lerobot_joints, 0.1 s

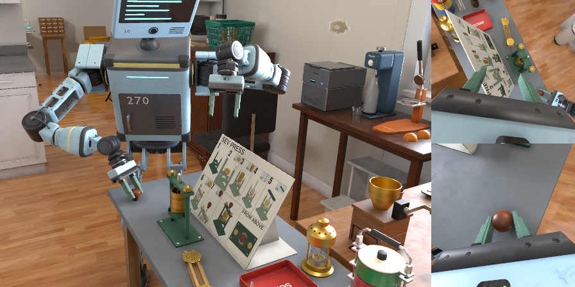R joints 76 35 -85 111 -136 53 20, 440 -26 27, 28 48 -83, 87 -49 1, 40. L joints 115 56 -66 106 -101 90 36, 564 291 387, 51 -10 -85, -20 -98 -1, 70. Torso joints 438. Base. Camera 1843 210 765, -93 4 -35, 4 100 2
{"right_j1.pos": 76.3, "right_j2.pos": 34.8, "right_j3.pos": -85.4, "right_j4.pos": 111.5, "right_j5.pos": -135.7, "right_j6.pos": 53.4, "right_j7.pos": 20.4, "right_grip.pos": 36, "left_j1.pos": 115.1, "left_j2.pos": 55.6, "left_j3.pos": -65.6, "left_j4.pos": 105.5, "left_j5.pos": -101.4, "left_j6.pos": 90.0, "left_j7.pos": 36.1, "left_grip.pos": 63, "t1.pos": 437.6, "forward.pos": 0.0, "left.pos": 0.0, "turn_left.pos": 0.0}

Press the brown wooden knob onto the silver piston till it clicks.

{"right_j1.pos": 76.5, "right_j2.pos": 34.9, "right_j3.pos": -85.2, "right_j4.pos": 111.9, "right_j5.pos": -135.4, "right_j6.pos": 53.8, "right_j7.pos": 20.5, "right_grip.pos": 27, "left_j1.pos": 115.1, "left_j2.pos": 55.7, "left_j3.pos": -65.6, "left_j4.pos": 105.5, "left_j5.pos": -101.4, "left_j6.pos": 90.0, "left_j7.pos": 36.1, "left_grip.pos": 63, "t1.pos": 437.6, "forward.pos": 0.0, "left.pos": 0.0, "turn_left.pos": 0.0}
